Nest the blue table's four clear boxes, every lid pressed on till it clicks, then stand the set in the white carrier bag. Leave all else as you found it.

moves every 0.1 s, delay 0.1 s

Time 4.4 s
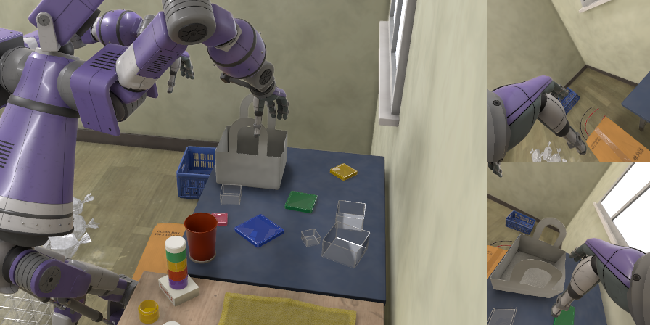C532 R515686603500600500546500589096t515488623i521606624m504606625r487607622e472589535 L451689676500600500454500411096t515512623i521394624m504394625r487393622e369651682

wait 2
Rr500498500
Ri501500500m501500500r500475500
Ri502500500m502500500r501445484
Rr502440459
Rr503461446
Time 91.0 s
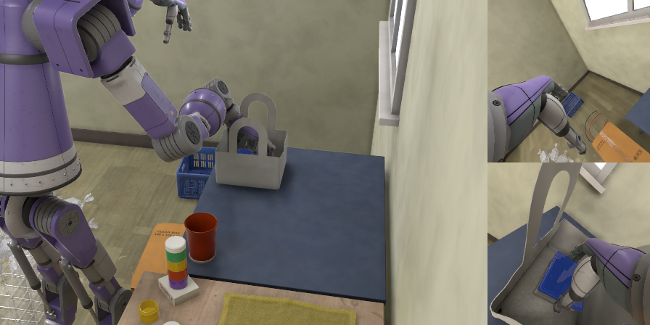C532 R505723623501600496598498479092t513493624i524599625m506600625r490543555e460671557 L451649676500600500454500411096t515512623i521394624m504394625r487393622e376642649

Rt500498500i500504500m500504500
Rt501495499i500504500m500505500r500498505
Ri500504499r500499505
Rt502498500r500500507
Rr500499506
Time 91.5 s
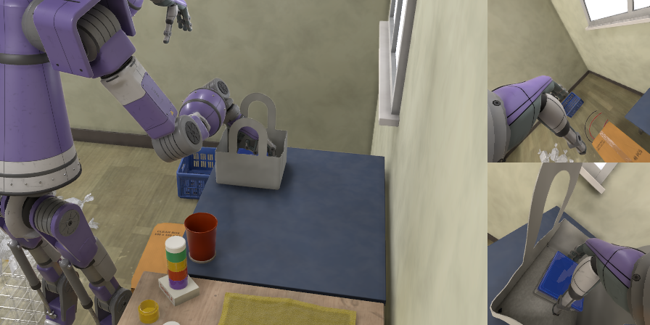C532 R505724623501600496598498479096t514489623i524604625m506605625r490541560e460671557 L451649676500600500454500411096t515512623i521394624m504394625r487393622e376642649

Ri500501500
Rr500499503
R501492500
R501482500
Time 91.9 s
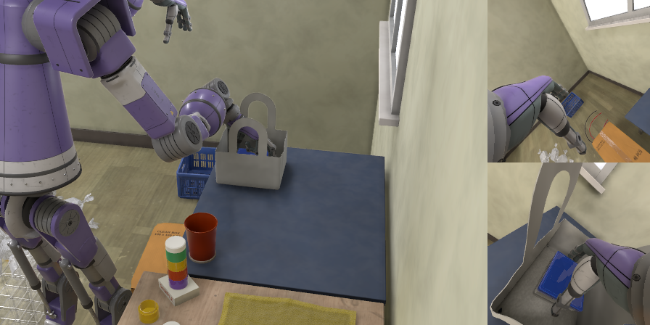C532 R505723623501600495598498479096t515489623i524605624m506605625r490540565e460671557 L451649676500600500454500411096t515512623i521394624m504394625r487393622e376642649

R501469500
R500460500
R501456502500499500500
R504454504500498500500e515489505
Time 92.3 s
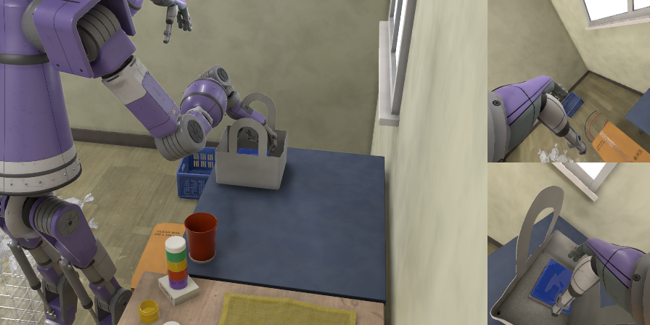C532 R506709623501600496598498479096t515489623i524605624m506605625r490541566e463669557 L451649676500600500454500411096t515512623i521394624m504394625r487393622e376642649

R510457510499494500500e519486509
R518462517499489500500
R522466522500485501500
R523468523500484501500
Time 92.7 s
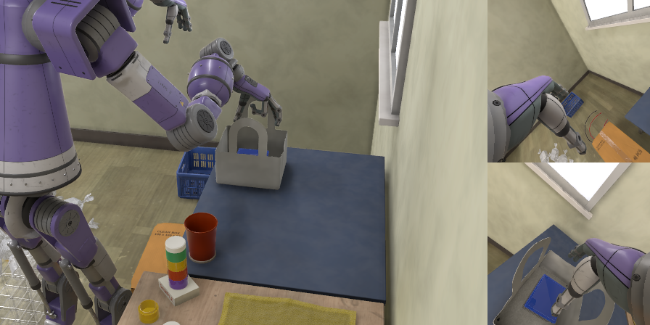C532 R511691628502600495600498491096t515489623i524605624m506605625r490541566e472662561 L451649676500600500454500411096t515512623i521394624m504394625r487393622e377643649

R519469519500485500500
R514469513500486500500
R503471507501488500500
R494472504501490500500
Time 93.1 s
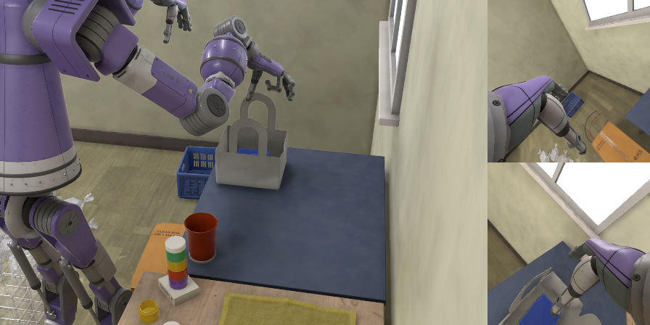C532 R518678635502600496599499513096t515489623i524605624m506605625r490541566e477656565 L451649676500600500454500411096t515512623i521394624m504394625r487393622e377643649

R489476505500493500500
R489482508
R492490507500499500500
hold
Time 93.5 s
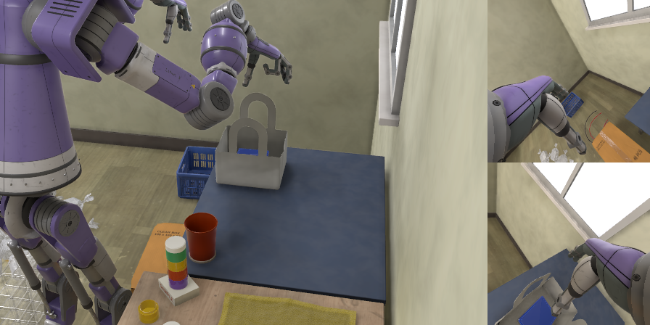C532 R514669638503600496598498521096t515489623i524605624m506605625r490541566e478654568 L451649676500600500454500411096t515512623i521394624m504394625r487393622e377643649

hold
R500500499
hold
hold
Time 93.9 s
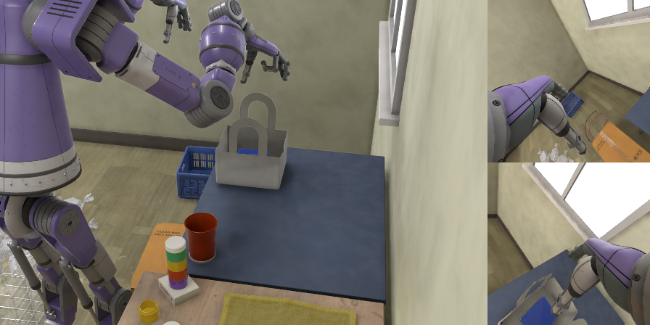C532 R514668638503600496598498521096t515489623i524605624m506605625r490541566e478654568 L451649676500600500454500411096t515512623i521394624m504394625r487393622e377643649

hold
hold
hold
hold
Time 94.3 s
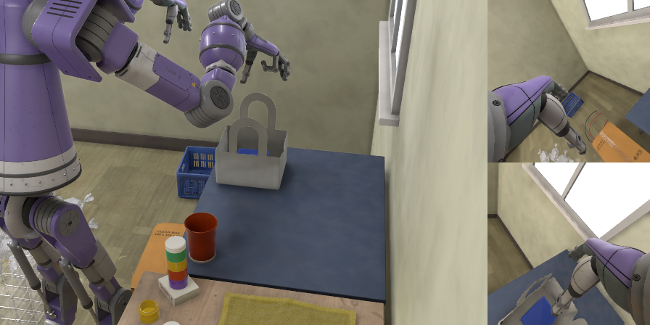C532 R514668638503600496598498521096t515489623i524605624m506605625r490541566e478654568 L451649676500600500454500411096t515512623i521394624m504394625r487393622e377643649

hold
hold
hold
hold
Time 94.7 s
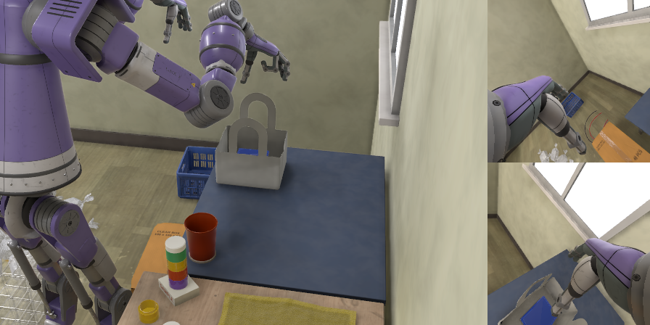C532 R514668638503600496598498521096t515489623i524605624m506605625r490541566e478654568 L451649676500600500454500411096t515512623i521394624m504394625r487393622e377643649

done
